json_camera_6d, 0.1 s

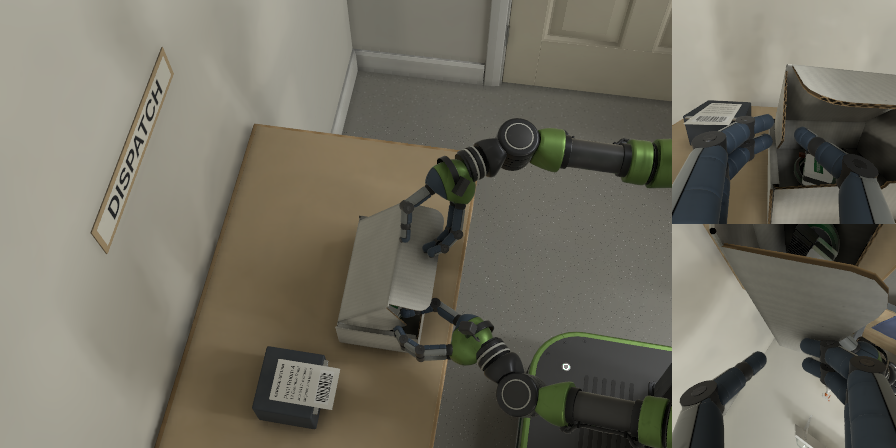R 145 29 1519, -47 87 12, 84 41 36, 36, tips 0 -27 145, 12 25 146, -12 26 147. L 123 176 1546, -94 -22 26, 31 -85 42, 21, tips 0 19 145, 12 -19 147, -12 -19 147. Base. Camera 2437, -9 -47 -88
{"right": {"position": [0.145, 0.029, 1.519], "rotation": [-0.271, -0.270, 0.924, 0.838, 0.406, 0.364], "gripper": 0.036, "thumb": [0.000, -0.027, 0.145], "index": [0.012, 0.025, 0.146], "middle": [-0.012, 0.026, 0.147]}, "left": {"position": [0.123, 0.176, 1.546], "rotation": [-0.129, -0.475, -0.870, 0.314, -0.852, 0.419], "gripper": 0.021, "thumb": [0.000, 0.019, 0.145], "index": [0.012, -0.019, 0.147], "middle": [-0.012, -0.019, 0.147]}, "base": [0.000, 0.000, 0.000]}

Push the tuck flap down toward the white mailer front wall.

{"right": {"position": [0.145, 0.029, 1.519], "rotation": [-0.271, -0.270, 0.924, 0.838, 0.406, 0.365], "gripper": 0.036, "thumb": [0.000, -0.027, 0.145], "index": [0.012, 0.026, 0.146], "middle": [-0.012, 0.027, 0.147]}, "left": {"position": [0.148, 0.179, 1.539], "rotation": [-0.126, -0.474, -0.871, 0.313, -0.853, 0.418], "gripper": 0.022, "thumb": [0.000, 0.019, 0.145], "index": [0.012, -0.019, 0.147], "middle": [-0.012, -0.019, 0.147]}, "base": [0.000, 0.000, 0.000]}
